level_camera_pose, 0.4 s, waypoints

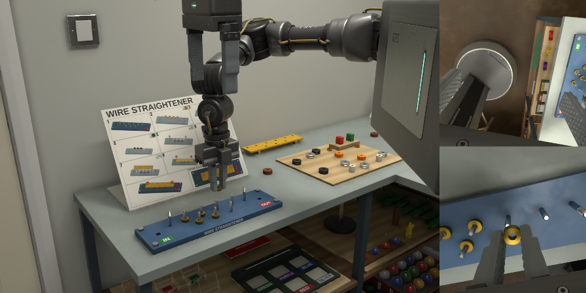R -16 467 1006, 0 100 0, 83 0 56, 18. L -14 112 629, 0 100 1, -43 0 90, 110. Base. Camera 554, -1 33 94, 100 3 0
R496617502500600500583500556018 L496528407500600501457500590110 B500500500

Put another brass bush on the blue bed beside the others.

R495617500500600500583500556010 L497528408
